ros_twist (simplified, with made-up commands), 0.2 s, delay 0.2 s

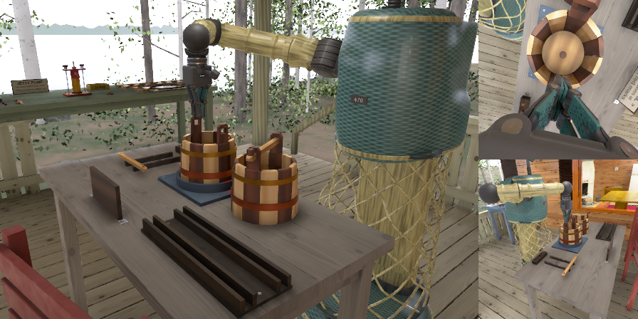R 609 -335 1017, 0 -1 -100, 100 -5 0, 0. Base. Camera 1326 688 1271, -63 -71 -32, -75 66 1

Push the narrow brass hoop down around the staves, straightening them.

twist: {linear: {x: -0.002, y: -0.006, z: 0.045}, angular: {x: 0.00, y: 0.00, z: 0.00}}
gripper: {position: 0.000}
cmd_vel: {linear: {x: 0.000, y: 0.000}, angular: {z: 0.00}}
